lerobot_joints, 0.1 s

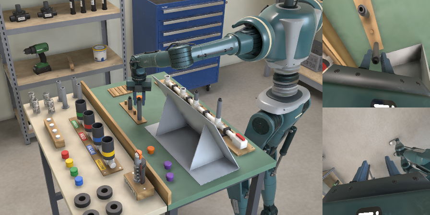R joints 91 97 -111 133 -103 76 -37, 269 -380 151, -1 0 -100, -96 27 1, 50. L joints 85 76 -108 85 90 -66 -35, 419 501 104, 1 1 -100, -71 -71 -1, 27. Torso joints 490. Base. Camera -743 1464 997, 62 -59 -52, -69 -73 1
{"right_j1.pos": 91.3, "right_j2.pos": 97.3, "right_j3.pos": -111.1, "right_j4.pos": 132.7, "right_j5.pos": -103.4, "right_j6.pos": 76.4, "right_j7.pos": -37.3, "right_grip.pos": 45, "left_j1.pos": 85.0, "left_j2.pos": 76.0, "left_j3.pos": -108.5, "left_j4.pos": 85.4, "left_j5.pos": 90.2, "left_j6.pos": -66.4, "left_j7.pos": -35.3, "left_grip.pos": 25, "t1.pos": 489.7, "forward.pos": 0.0, "left.pos": 0.0, "turn_left.pos": 0.0}

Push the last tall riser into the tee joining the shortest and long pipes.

{"right_j1.pos": 91.3, "right_j2.pos": 97.3, "right_j3.pos": -111.1, "right_j4.pos": 132.8, "right_j5.pos": -103.4, "right_j6.pos": 76.4, "right_j7.pos": -37.2, "right_grip.pos": 45, "left_j1.pos": 85.0, "left_j2.pos": 76.0, "left_j3.pos": -108.5, "left_j4.pos": 85.4, "left_j5.pos": 90.2, "left_j6.pos": -66.4, "left_j7.pos": -35.3, "left_grip.pos": 0, "t1.pos": 489.7, "forward.pos": -0.2, "left.pos": 0.0, "turn_left.pos": 0.0}
